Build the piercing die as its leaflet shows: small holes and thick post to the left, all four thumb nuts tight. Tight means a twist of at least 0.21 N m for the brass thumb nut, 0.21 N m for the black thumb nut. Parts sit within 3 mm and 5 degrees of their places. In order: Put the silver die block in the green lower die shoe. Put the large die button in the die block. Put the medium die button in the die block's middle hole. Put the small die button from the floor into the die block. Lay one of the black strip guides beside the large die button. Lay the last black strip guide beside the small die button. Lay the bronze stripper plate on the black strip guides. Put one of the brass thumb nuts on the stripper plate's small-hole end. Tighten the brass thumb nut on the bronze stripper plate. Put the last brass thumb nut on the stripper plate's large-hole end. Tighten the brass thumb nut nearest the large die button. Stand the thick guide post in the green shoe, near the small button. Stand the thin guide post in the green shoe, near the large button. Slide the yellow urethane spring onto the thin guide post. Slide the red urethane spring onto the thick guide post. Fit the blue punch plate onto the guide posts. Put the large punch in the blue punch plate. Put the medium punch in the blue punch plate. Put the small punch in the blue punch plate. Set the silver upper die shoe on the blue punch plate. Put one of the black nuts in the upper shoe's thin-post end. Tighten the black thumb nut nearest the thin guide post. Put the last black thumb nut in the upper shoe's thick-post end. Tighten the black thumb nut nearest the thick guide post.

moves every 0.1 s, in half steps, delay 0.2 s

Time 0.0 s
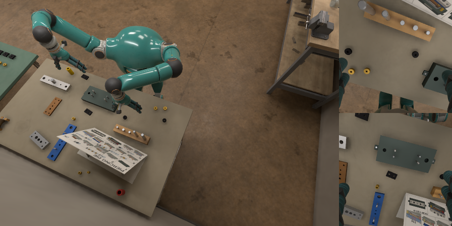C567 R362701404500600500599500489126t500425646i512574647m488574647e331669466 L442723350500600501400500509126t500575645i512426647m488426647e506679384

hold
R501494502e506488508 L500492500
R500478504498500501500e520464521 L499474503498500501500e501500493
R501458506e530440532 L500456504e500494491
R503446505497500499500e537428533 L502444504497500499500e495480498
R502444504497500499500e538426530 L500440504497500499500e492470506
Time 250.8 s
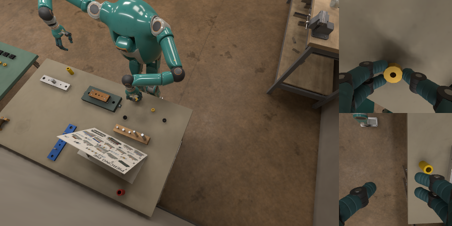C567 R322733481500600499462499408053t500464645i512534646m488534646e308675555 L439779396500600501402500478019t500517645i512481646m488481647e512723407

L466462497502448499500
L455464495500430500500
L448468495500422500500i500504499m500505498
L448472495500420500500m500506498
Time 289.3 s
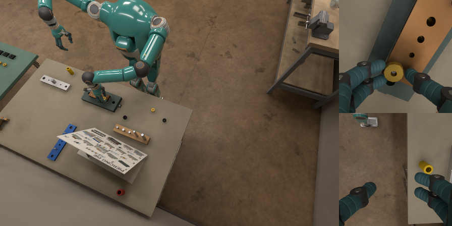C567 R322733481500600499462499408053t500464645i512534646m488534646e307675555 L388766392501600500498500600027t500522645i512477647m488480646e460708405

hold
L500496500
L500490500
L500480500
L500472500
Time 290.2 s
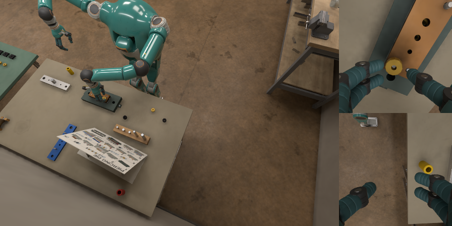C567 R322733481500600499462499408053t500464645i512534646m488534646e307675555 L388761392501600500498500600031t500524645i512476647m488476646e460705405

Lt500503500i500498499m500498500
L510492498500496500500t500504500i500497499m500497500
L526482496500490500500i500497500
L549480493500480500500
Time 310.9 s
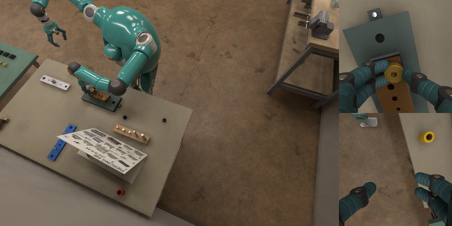C567 R307733489499600499439499421053t500464645i512534646m488534646e313675564 L364765409500600501573499569017t500517645i512483647m488484646e431706375

L502500499500618500500
L500500500500610500500
L500500500500568500500
L500498500500524500500
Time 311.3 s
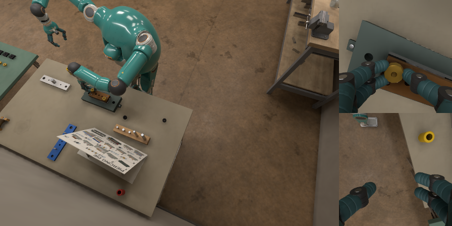C567 R307733489499600499439499421053t500464645i512534646m488534646e313675564 L365765408501600500599499487017t500517645i512483647m488484646e430706375

hold
hold
Lt500490497i500509497m500508497
L501498502498490501500t500497499i500503499m500503499
L500498503498450501500t500501500i500499500m500499500
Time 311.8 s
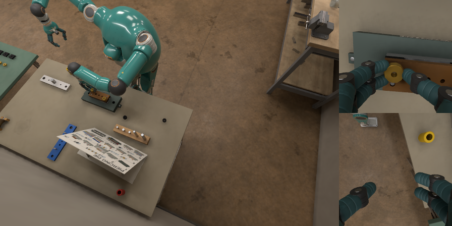C567 R307733489499600499439499421053t500464645i512534646m488534646e313675564 L364765408501600500594499467017t500517645i512483647m488484646e430705375

L500500503500406500500t500502500i500498500m500498500e500494500
L500500503500386500500t500503500i500497500m500497500
L500500500500382500500t500503500i500496500m500497500
L500500500501382502500i500497500
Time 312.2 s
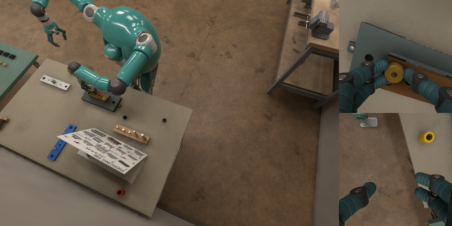C567 R307733489499600499439499421053t500464645i512534646m488534646e313675564 L364765409501600500600499503020t500519645i512482647m488482647e430705375

L500500500501380502500m500498500
L498500501502382499500i500498500
L498500501502384499500
L498500501500382500500t500501500
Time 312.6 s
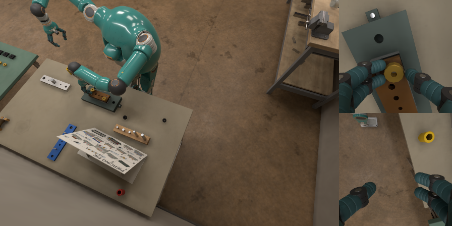C567 R307733489499600499439499421053t500464645i512534646m488534646e313675564 L364765409500600500560500580027t500522645i512478647m488479647e431705375

L499500498500380500500
L499500498500382500500
L499500498500382500500
L500500500501384502500
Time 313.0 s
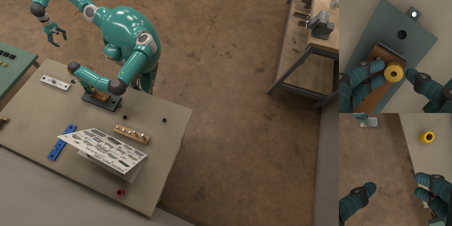C567 R307733489499600499439499421053t500464645i512534646m488534646e313675564 L364765409500600501475499597028t500523645i512477647m488478647e430706375

L500500500501382502500
L499500498500382500500
L499500498502382499500
L500500500502382499500
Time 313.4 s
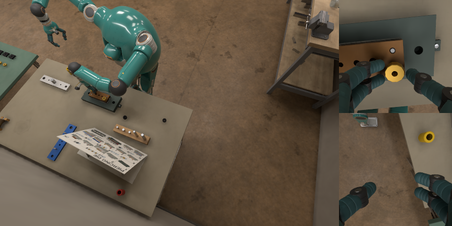C567 R307733489499600499439499421053t500464645i512534646m488534646e313675564 L364765409499600501409499541029t500523645i512477647m488478647e431707375

L502500499500384500500e502494499
L502500499500382500500
L502500499500380500500
L502500499502382499500
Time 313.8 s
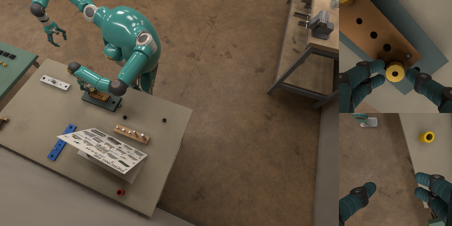C567 R307733489499600499439499421053t500464645i512534646m488534646e313675564 L364765408499600500411499455029t500523645i512477647m488478647e431707375

L500500500503382500500
L500500500500382500500
L500500500500382500500
L500498500500382500500
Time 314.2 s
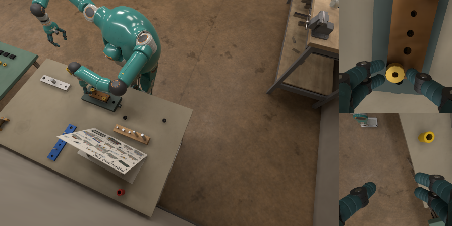C567 R307733489499600499439499421053t500464645i512534646m488534646e313675564 L364765408499600500479500402029t500523645i512477647m488478647e431707375

L503500500500390500500
L501500502500432500500
L500500500500476500500
hold
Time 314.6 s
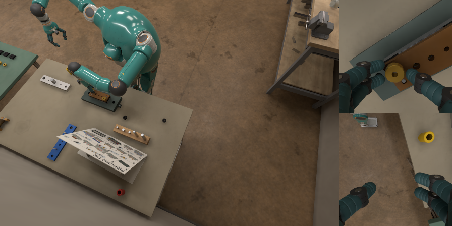C567 R307733489499600499439499421053t500464645i512534646m488534646e313675564 L364765408500600499562499421029t500523645i512477647m488478647e430708375

hold
L502502499t500496500i500505499m500505499
Lt500495500i500506499m500506499
L502502499500502500500i500506500m500506500
